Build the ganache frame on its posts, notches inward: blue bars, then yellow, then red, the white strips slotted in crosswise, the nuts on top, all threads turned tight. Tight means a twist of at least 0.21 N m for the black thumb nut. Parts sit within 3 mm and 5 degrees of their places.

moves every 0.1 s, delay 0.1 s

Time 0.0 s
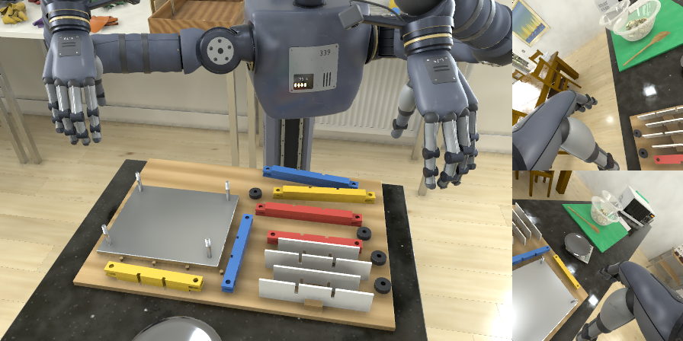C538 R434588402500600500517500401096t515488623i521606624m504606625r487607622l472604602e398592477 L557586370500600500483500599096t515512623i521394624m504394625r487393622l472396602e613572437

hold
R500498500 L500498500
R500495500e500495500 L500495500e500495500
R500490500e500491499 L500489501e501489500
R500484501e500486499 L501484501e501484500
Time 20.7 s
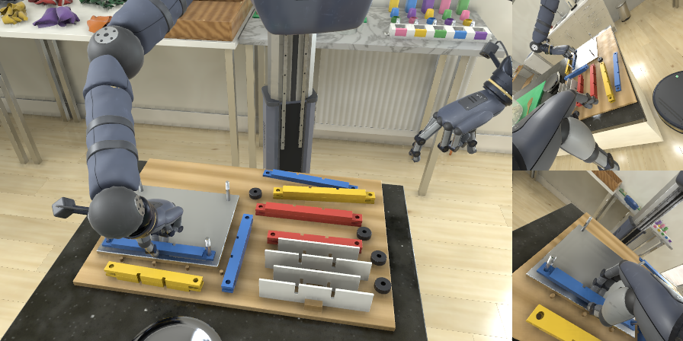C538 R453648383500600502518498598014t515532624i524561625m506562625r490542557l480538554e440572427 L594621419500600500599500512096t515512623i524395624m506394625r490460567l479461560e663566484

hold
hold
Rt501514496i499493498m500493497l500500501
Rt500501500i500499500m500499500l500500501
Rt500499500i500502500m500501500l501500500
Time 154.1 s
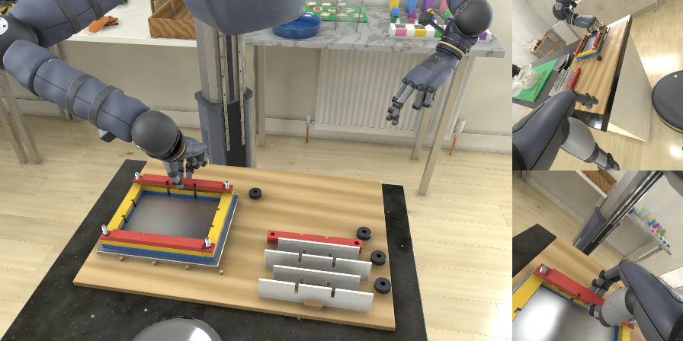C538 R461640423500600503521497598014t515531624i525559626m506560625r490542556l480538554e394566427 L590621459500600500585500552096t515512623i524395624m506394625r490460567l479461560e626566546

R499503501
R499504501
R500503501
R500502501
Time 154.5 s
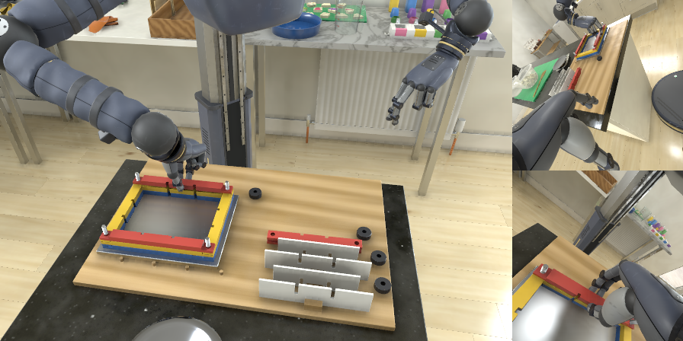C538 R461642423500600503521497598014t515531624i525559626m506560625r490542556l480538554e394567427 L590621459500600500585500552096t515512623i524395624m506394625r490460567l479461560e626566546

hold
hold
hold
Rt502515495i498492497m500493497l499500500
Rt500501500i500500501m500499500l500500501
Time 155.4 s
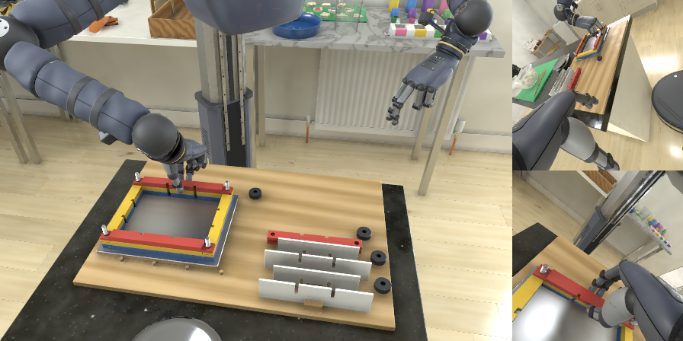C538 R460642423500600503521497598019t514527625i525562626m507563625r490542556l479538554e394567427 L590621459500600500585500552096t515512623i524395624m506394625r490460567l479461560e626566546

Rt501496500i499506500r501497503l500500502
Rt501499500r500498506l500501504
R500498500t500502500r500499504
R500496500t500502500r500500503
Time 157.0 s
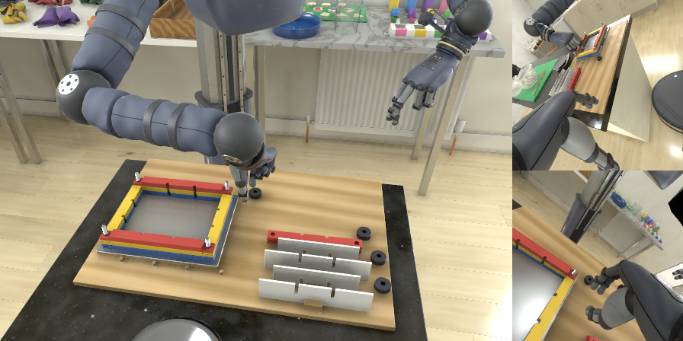C538 R502632401500600502518498598027t515526624i524568626m507568625r490540566l478538559e437586411 L590621459500600500585500552096t515512623i524395624m506394625r490460567l479461560e626566546

R554503473498498499500
R546509477
R534514483
R522517488
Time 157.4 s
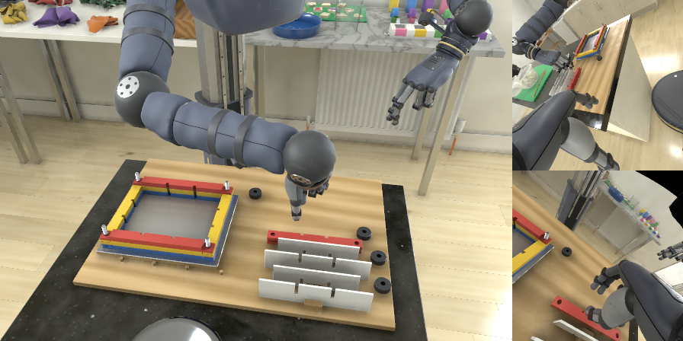C538 R524634390500600501516499599027t515526624i524568626m507568625r490540566l478538559e461583407 L590621459500600500585500552096t515512623i524395624m506394625r490460567l479461560e626566546

R511517494
R504514497
R500509499
R499504500
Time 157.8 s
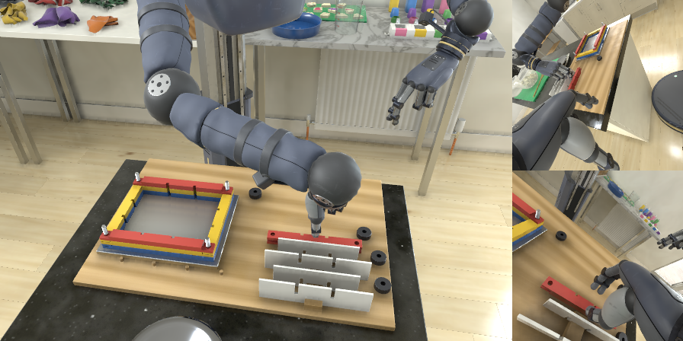C538 R528640388500600501516499599027t515526624i524568626m507568625r490540566l478538559e467583408 L590621459500600500585500552096t515512623i524395624m506394625r490460567l479461560e626566546

R499501500499499500500
R500500500
R500500500500500500500
hold
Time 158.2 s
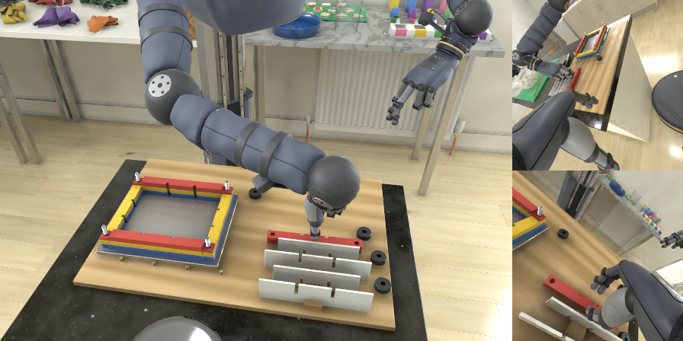C538 R528641388500600500515500599027t515526624i524568626m507568625r490540566l478538559e466583408 L590621459500600500585500552096t515512623i524395624m506394625r490460567l479461560e626566546

hold
R500504501
R500508501
R500513501
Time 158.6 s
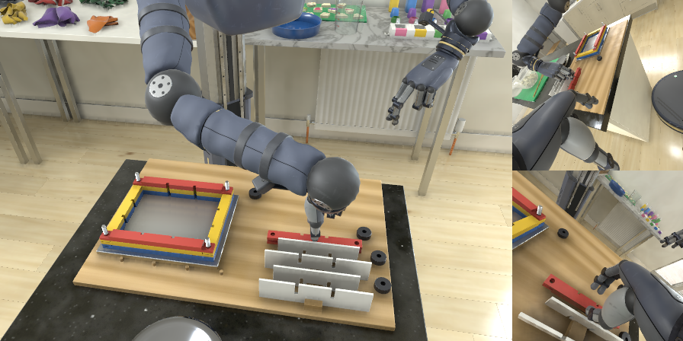C538 R528642388500600500515500599027t515526624i524568626m507568625r490540566l478538559e467584408 L590621459500600500585500552096t515512623i524395624m506394625r490460567l479461560e626566546

R499514501
R499511501
R499506500500501500500
R500502500
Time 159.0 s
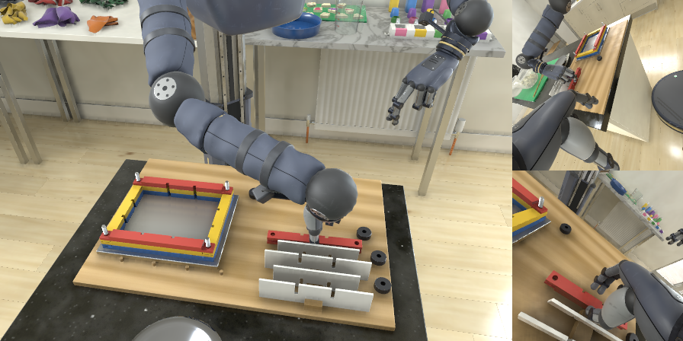C538 R528647388500600500516500599027t515526624i524568626m507568625r490540566l478538559e468585409 L590621459500600500585500552096t515512623i524395624m506394625r490460567l479461560e626566546

hold
R500500502
R501500505
R501500506
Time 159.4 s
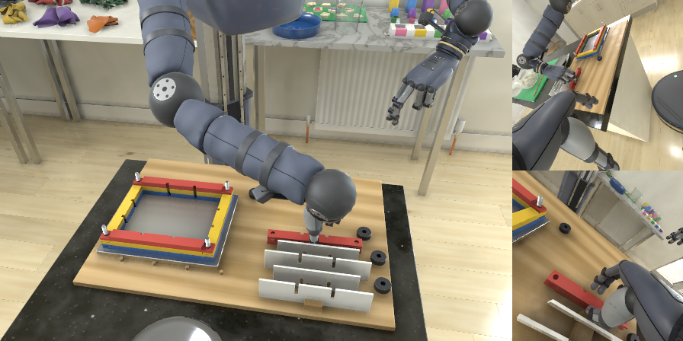C538 R528647389500600500516500599027t515526624i524568626m507568625r490540566l478538559e467586410 L590621459500600500585500552096t515512623i524395624m506394625r490460567l479461560e626566546

R500500505
R500502502
R500504500
R500503499
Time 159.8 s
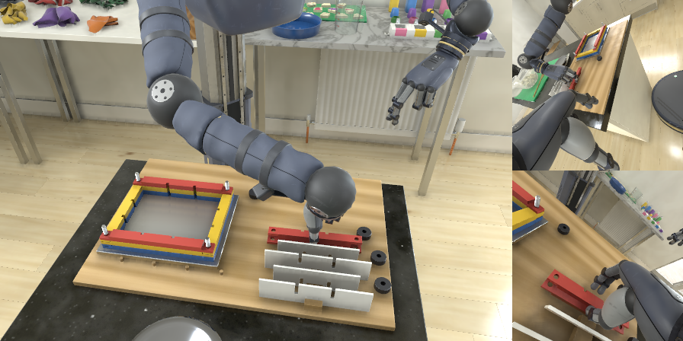C538 R528648390500600500516500599027t515526624i524568626m507568625r490540566l478538559e467587410 L590621459500600500585500552096t515512623i524395624m506394625r490460567l479461560e626566546

hold
hold
hold
Rt500505500i499494500m500495500
hold
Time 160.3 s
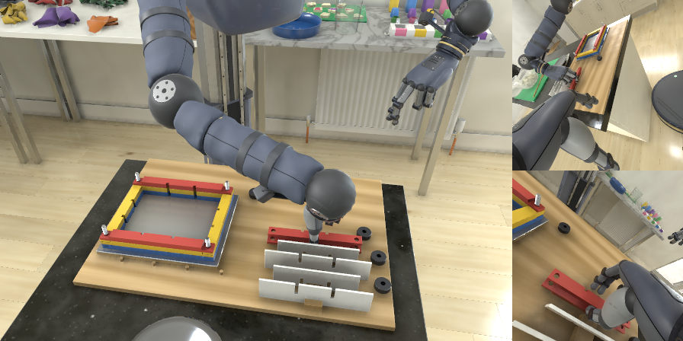C538 R528648390500600500516500599025t515526624i524567626m507567625r490540566l478538559e467587410 L590621459500600500585500552096t515512623i524395624m506394625r490460567l479461560e626566546

Rt500505500i500494500m500495500
Rt500505500i500494500m500495500
Rt500501500i500498500m500499500
Rt501511497i499494498m499496498r500500499l501501499
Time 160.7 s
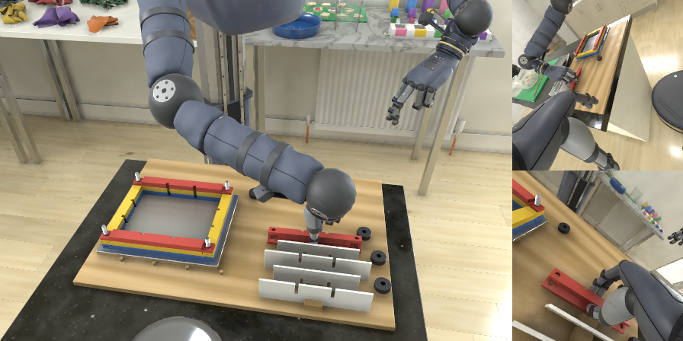C538 R528648390500600500516500599018t515529625i524562626m507562626r490540566l478538559e467586410 L590621459500600500585500552096t515512623i524395624m506394625r490460567l479461560e626566546

Rt502522492i498490495m499491495r500500497l501501498
Rt503529488i498486494m499488494l501501497
R500499500r500500497
R500496500i498485495m499488495r500500497l501500498
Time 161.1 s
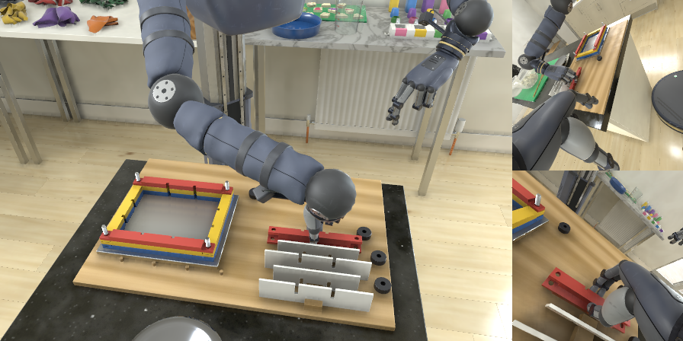C538 R528648390500600500516500599014t515532624i524561625m506562624r490540563l479540556e467587410 L590621459500600500585500552096t515512623i524395624m506394625r490460567l479461560e626566546

R500489500r500500497l500500498
R500481500r500500497l500500498
R500478500
R500480500r500501497l500501498
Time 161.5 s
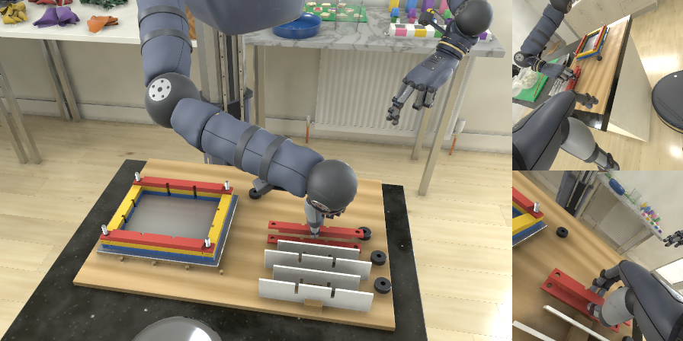C538 R528642390500600500516500599014t515532624i524561625m505561625r490540560l479540554e465585409 L590621459500600500585500552096t515512623i524395624m506394625r490460567l479461560e626566546

R500487500
hold
Rr500501498l500501498
hold
hold
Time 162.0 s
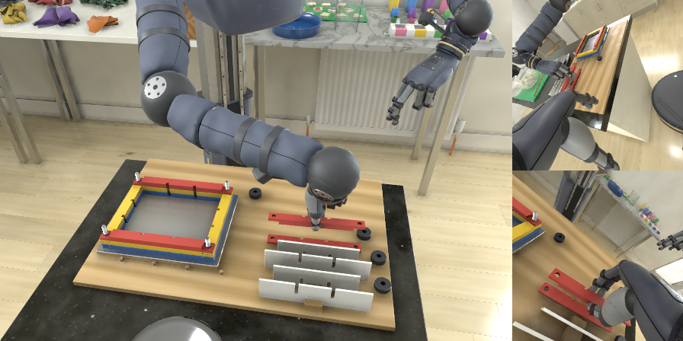C538 R528638390500600500516500599014t515532624i524561625m505561625r490541556l478541551e465584408 L590621459500600500585500552096t515512623i524395624m506394625r490460567l479461560e626566546

Rr499501500l501498502
hold
hold
Rl502498502
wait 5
R500494500
R500489500
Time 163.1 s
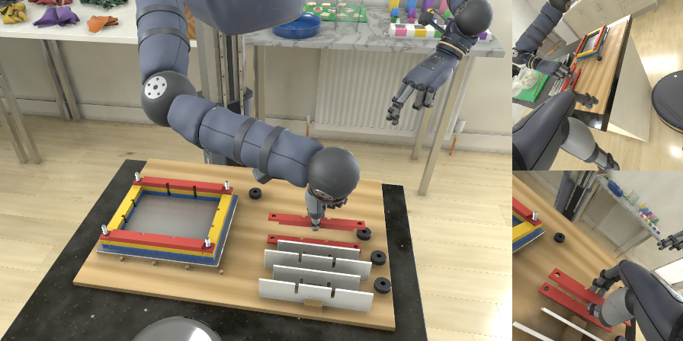C538 R528638390500600500516500599014t515532624i524561625m505561625r490542557l480538554e465584408 L590621459500600500585500552096t515512623i524395624m506394625r490460567l479461560e626566546

R500484500
R500482501
R500483500e497492495
R499487500
